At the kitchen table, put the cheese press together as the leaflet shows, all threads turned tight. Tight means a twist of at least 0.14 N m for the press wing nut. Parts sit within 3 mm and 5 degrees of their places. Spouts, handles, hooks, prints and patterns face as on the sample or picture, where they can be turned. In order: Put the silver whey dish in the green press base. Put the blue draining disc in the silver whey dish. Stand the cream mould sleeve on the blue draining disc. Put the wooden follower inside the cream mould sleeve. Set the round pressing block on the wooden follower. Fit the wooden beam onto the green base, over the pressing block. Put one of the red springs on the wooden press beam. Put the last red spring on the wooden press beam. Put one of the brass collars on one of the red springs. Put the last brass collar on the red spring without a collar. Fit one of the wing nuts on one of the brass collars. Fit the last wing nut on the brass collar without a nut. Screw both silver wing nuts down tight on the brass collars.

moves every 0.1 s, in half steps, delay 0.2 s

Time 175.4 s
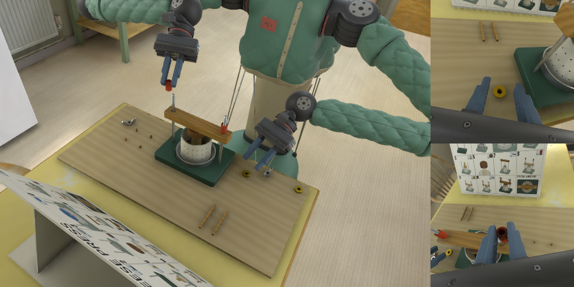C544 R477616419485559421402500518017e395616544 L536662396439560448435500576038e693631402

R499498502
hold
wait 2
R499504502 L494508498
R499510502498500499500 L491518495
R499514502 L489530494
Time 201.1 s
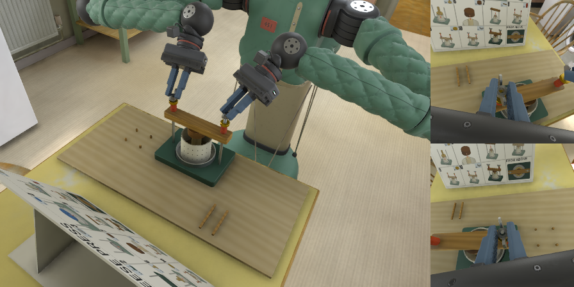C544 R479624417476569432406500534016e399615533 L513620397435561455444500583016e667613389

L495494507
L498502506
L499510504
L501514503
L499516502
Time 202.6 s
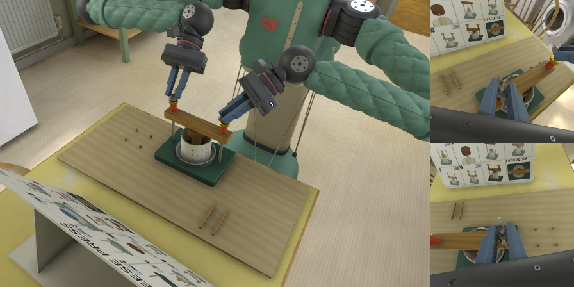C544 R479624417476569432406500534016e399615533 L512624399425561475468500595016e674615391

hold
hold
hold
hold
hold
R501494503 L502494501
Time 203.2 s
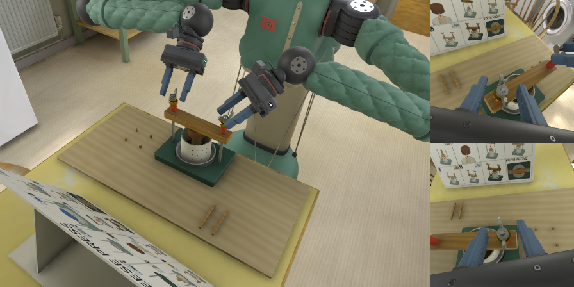C544 R479625417476569432406500534047e399615533 L512625399426562475468500595048e674615391

R493484497500498500500 L503484497500498500500e494492498
R483476489499496502500 L507472492499494502500e496486499
R472480483497494501500e495492513 L521476495499492502500
R468488482495494502500 L535490498499492502500
R463494490493494502500 L540496489499492502500
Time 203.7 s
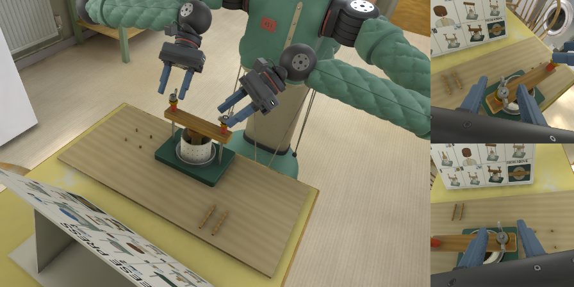C544 R477622416476569432405500533047e398614534 L513622398426562473467500594048e675613391

R463498503493496502500 L533498480499492502500
R465498519493496502500 L519498471499492502500
R474498531495496502500 L507498464499492502500
R488500538495494502500 L492498465499492502500
R502500541495494502500 L477498470499492502500
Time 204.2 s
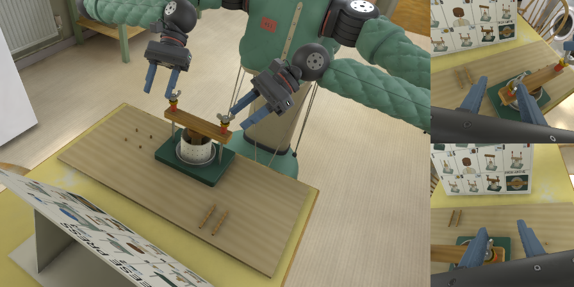C544 R468621415479565427404500528047e395614543 L521621394427560468460500592048e683613394

R516500538493494502500 L467498481497492501500e455506483
R527500531493494502500 L462498494497492501500e451504482
R535500520495494502500 L465498508497490501500
R540498507495494502500 L470498523499490504500
R538498489 L481498533499492504500
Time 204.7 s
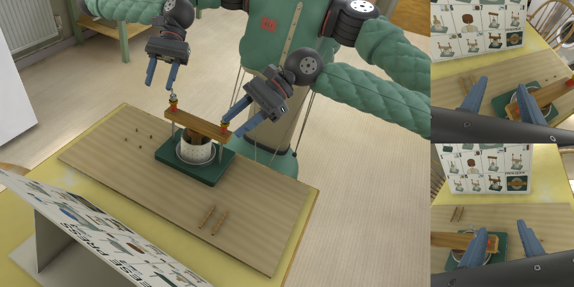C544 R469621423482560422403500523047e393616553 L515621387428559463454500589048e677614392

R531498475497496501500e508506462 L493496540499492502500
R520498465497494501500 L510496542498492499500
R506498462498494499500 L522498538500492500500
R491498460500494500500 L534500528500492500500
R478498466500494500500 L541500515500492500500e527498508
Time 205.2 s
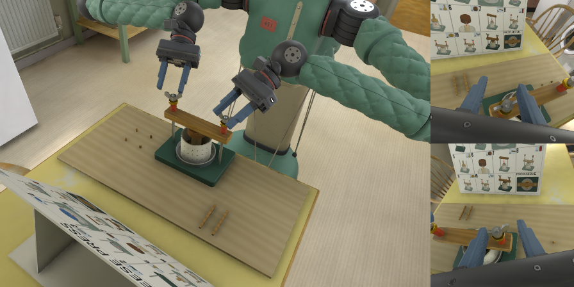C544 R477621420484557420402500519047e395617546 L511621394431557456447500585047e669615390

R469498480500494500500 L542500501500494500500
R462498494 L539498487500492500500
R464496510500496500500 L528498476501492498500
R467498524500494500500e488496549 L517498466501492498500
R478498535 L499498463500492500500
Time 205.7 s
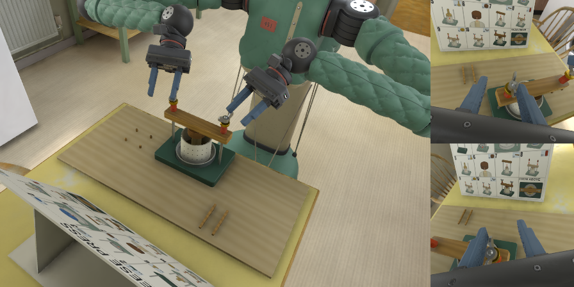C544 R471621412488558419401500514047e395617547 L521621397434557452441500581048e676615392

R491498541500496500500 L485498467498492499500
R509498540500494500500 L473498475498492499500
R518500537499494502500 L465500485500492500500e452502484
R531500526499494502500 L462500499500490500500
R539500515502494501500 L464496516500492500500
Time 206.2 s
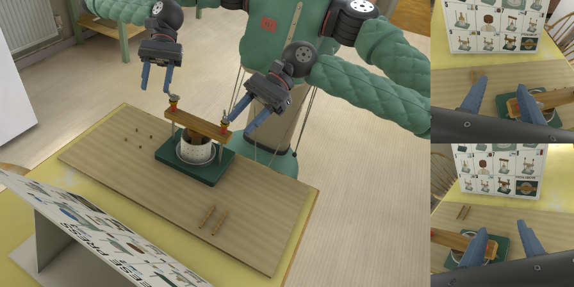C544 R467621420492557418400501510047e392616558 L520621388437557447436500577048e674615391

R542498497502494501500 L474496529498492499500
R539496482500494500500 L487496536498492499500
R528496470500494500500 L502498541500492500500
R515498461500494500500e509502459 L515498544500492500500
R500498460500494500500e507500471 L530500535500492500500
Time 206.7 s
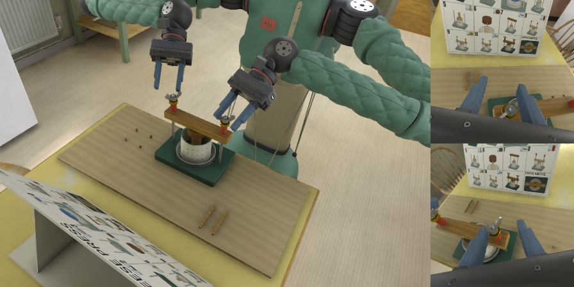C544 R476621421496557418400500505047e393617554 L512621392442557443430501572047e662615388

R486498463500494500500e504504484 L538500525500492500500
R474498473500496500500e501504498 L541500509500492500500
R465498485500496500500 L542498497500492500500
R465496502500494500500 L533496480500492500500e527496508
R464496516 L524496471500492500500e523494507
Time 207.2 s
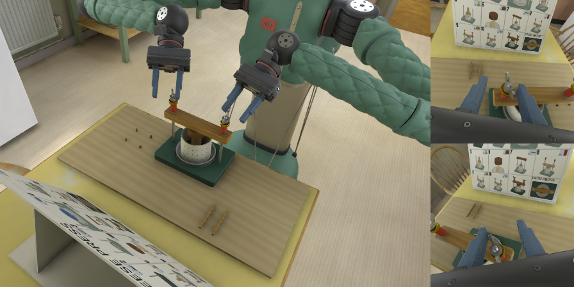C544 R474621412500558418400500500047e394617549 L519622399446557439425500566048e663616388

R472498530500496500500 L509496465500492500500
R484500537499494502500 L496498464500492500500
R500500540500494500500 L480500469500492500500
R513500539500494500500 L470500478500492500500
R525500531500494500500 L463500490498490499500
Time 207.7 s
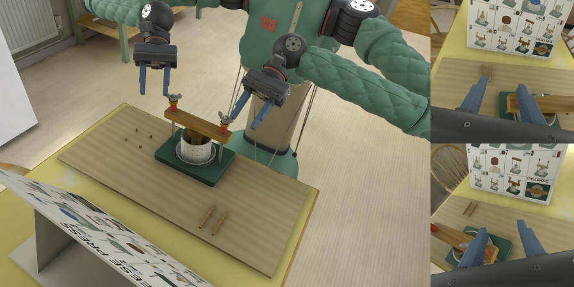C544 R467621416504558418400500495048e392616560 L523621391450557435421500561048e668615389

R535498520499494502500 L463498507498490499500
R541498505500494500500 L470496523500492500500
R542498490500494500500e507502460 L479496533500492500500
R534498477 L493496540500492500500e458498493
R525496467500494500500 L507498543500492500500
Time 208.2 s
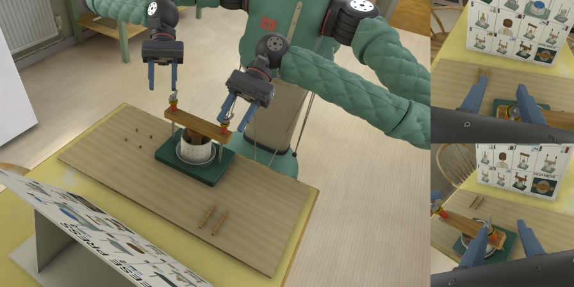C544 R473622422508557418400500491047e392616562 L515622390456558431416500555047e655616386

R509496459500494500500 L521498540500492500500
R496498460500494500500 L533500532500492500500
R482498468500496500500 L540500519500492500500
R472498477499496502500 L543498505500492500500
R464496493499494502500 L538498489500492500500
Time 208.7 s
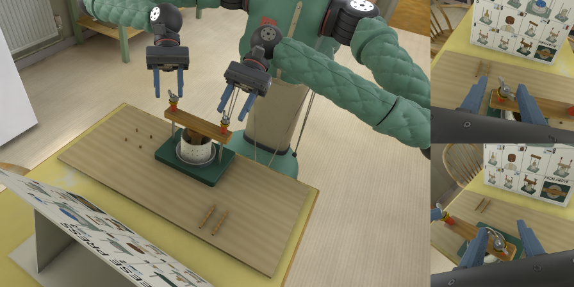C544 R477622413512557419401501486047e393616553 L517621399460557428412500548048e649615385

R464498506500494500500 L530498477500492500500
R471498515500496500500 L519498473500492500500
R481496516500496500500 L511496476500492500500
R495486507 L505486491e494490500
R507476498500498500510e500488487 L498476506500498500509
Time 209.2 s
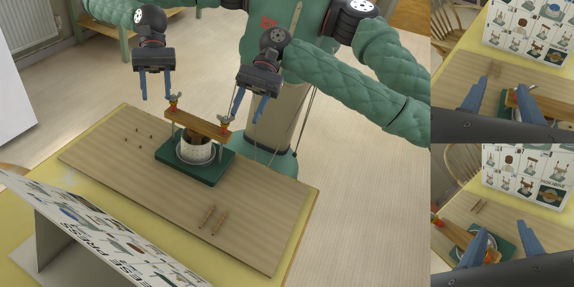C544 R469622412515558420402500481047e392616558 L525622396465557426409500542048e656616387

R528476504 L478476513
R547482518 L455482511
R557494526 L441494510e433472490
R551498523 L445500509e441462493
R537500516 L465500508e461476496
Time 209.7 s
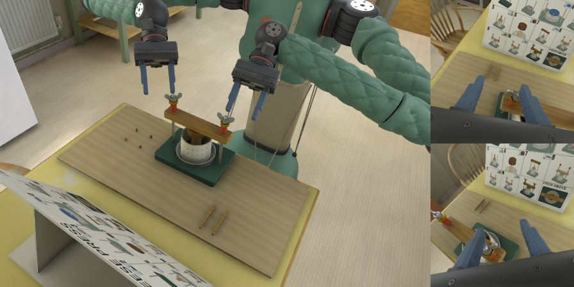C544 R473618414517558420402500480057e392614557 L521618396467557425408500540057e649613385

R514498508
hold
hold
hold
hold
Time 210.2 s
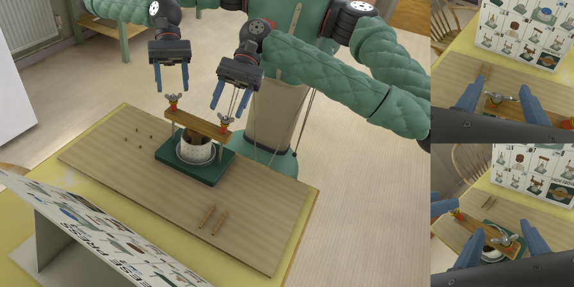C544 R480618417517558420402500480057e392615555 L513618398467557425408500540057e642607384

L504498501
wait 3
R504510501 L504508501500502500500
R504520501e503510497 L504518501500504500500
R504524501499502502500e499512502 L504522501500506500500
R502520501 L502518501500506500500
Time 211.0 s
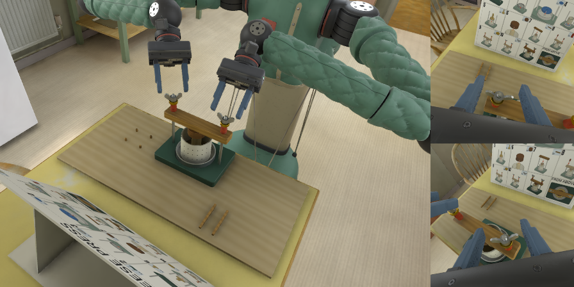C544 R480620417517558420402500480057e392615555 L513620398467557425409500541057e642608384

R502516501500500500500 L502512501500504500500
R502504501 L499504502
L501500503
hold
R502498501500500500496 L504498501500500500496
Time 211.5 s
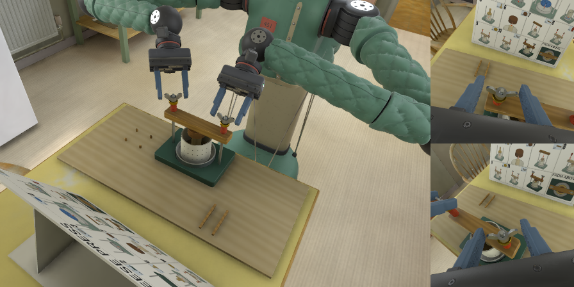C544 R480624417516557420402500480057e393617556 L513624398464557426410500544057e645610384

R502498501
hold
R502496501500500500496 L502496501500500500496
hold
R504496501499500502496 L502496501500500500496
hold
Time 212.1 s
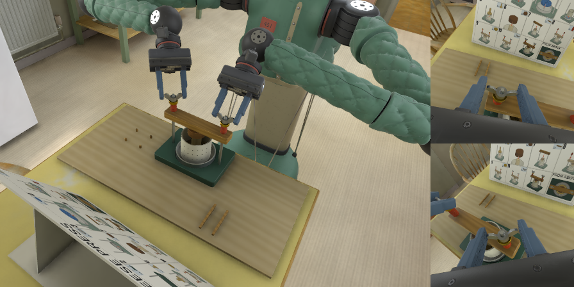C544 R480624417516557420402500480049e393617556 L513624398464558426410500544049e645610384

R501498503500500500496 L502498501500500500496
hold
hold
R501498503500504500500 L502498501500502500500
R499498502500516500500 L502498501500516500500
R499498502500530500500 L501498503500530500500
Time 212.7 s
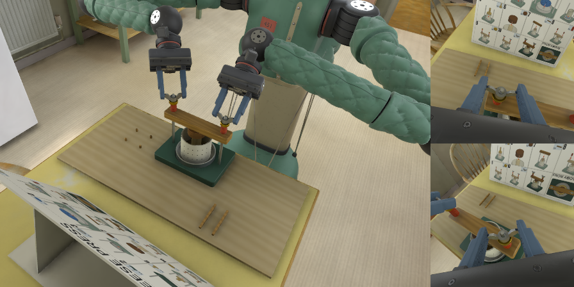C544 R480624417516557420402500480046e393617556 L513624398464558427410500544046e645610384

R500498500500538500500 L502498501500536500500
R500498500500540500500 L504498501498538499500
R499498502501540498500e514506445 L501498503498538499500
R499498502501540498500 L501498503500538500500
R499498502501538498500 L501498503501538498500
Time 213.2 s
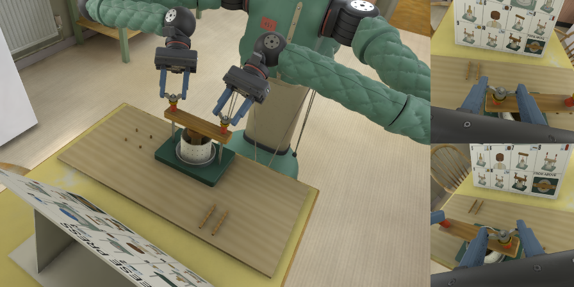C544 R479624417495557418400499505046e395619548 L513624398447558438424500565046e657611386

R499498502501540498500 L501498503498540499500e554498516
R499498502501540498500 L501498503498538499500
R499498504500540500500 L503498503498538499500
R499498504500540500500e524488436 L503498503499538497500
R499498504501540498500e523454438 L503498503499538497500
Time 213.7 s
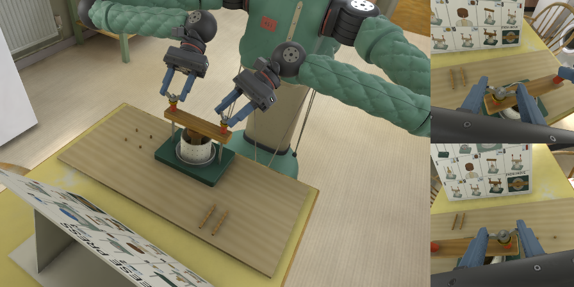C544 R478624417467557425408500540046e399619533 L512624399429557459450499587046e671611390

R499498504501540498500e522430442 L503498503498540499500
R499498504501540498500e523424445 L503498503498540499500
R500498504500540500500e529420447 L503496503498538499500e515492506
R500496504500540500500e530422447 L503496503498538499500e503494503
R500496504498540499500e532422450 L501494503498538499500
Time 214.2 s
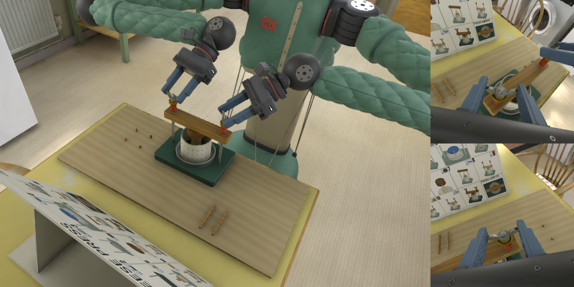C544 R478624417443557441428500569047e405606518 L512624399419558486483500599047e680609393

R500496504499538497500e533416457 L501496503500536500500
R500494504501524498496e522432474 L501494503499524502496
hold
hold
R501498503498500499500
